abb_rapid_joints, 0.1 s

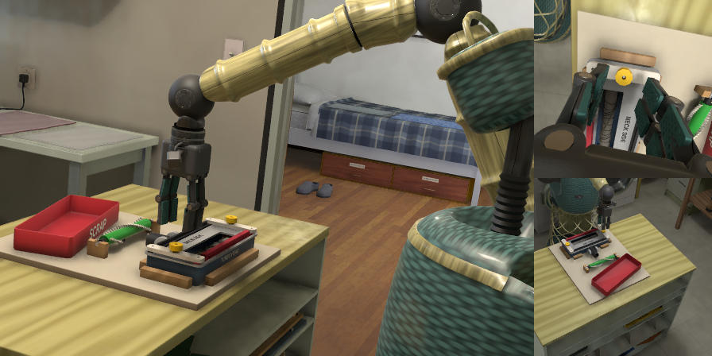R joints 156 -8 31 96 -6 -60 107, 660 119 140, 0 0 -100, 95 31 0, 46. Torso joints 438. Camera -547 1063 575, 70 -68 -22, -67 -73 11
MoveAbsJ [156.4,-8.3,31.3,96.0,-6.1,-59.7,106.6], vmax, fine, tool0;
g_MoveTo 45.8;
Set_torso [438.2];

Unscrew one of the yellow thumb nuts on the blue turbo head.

MoveAbsJ [155.2,-9.2,31.3,95.2,-6.1,-59.1,117.4], vmax, fine, tool0;
